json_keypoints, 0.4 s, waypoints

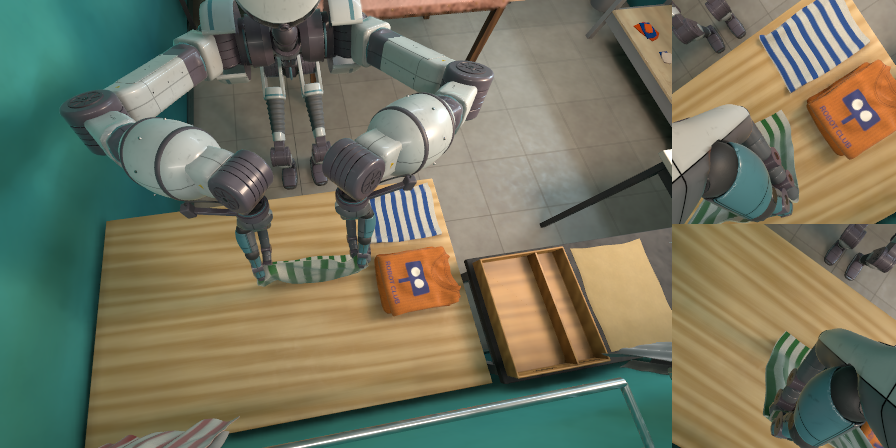R 865 -125 1120, 79 0 -61, -61 -1 -79, 0, tips 21 48 154, 31 63 155, 6 61 155. L 871 112 1129, 79 1 -61, 61 0 79, 0, tips 15 -48 154, 30 -56 152, 6 -64 154. Base. Camera 1019 5 1814, -33 8 -94, 15 99 3
{"right": {"points": [770.5, -125.6, 1193.8, 871.6, -125.3, 1128.4, 859.4, -125.4, 1112.6], "thumb": [21.0, 47.7, 154.1], "index": [30.7, 63.4, 155.2], "middle": [6.3, 60.6, 154.6]}, "left": {"points": [775.5, 110.6, 1201.4, 877.0, 111.9, 1136.5, 864.8, 111.9, 1120.6], "thumb": [15.1, -47.6, 154.5], "index": [29.6, -55.8, 152.4], "middle": [6.1, -64.4, 153.9]}, "base": [0.0, 0.0, 0.000]}

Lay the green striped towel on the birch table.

{"right": {"points": [888.1, -123.9, 1089.1, 987.2, -123.5, 1020.7, 974.2, -123.7, 1004.9], "thumb": [23.2, 68.3, 146.3], "index": [29.0, 50.2, 149.5], "middle": [6.7, 54.5, 151.4]}, "left": {"points": [889.3, 111.4, 1098.7, 988.5, 112.9, 1030.5, 975.9, 112.8, 1015.0], "thumb": [23.5, -71.1, 146.7], "index": [29.0, -49.5, 149.5], "middle": [6.7, -58.9, 151.6]}}
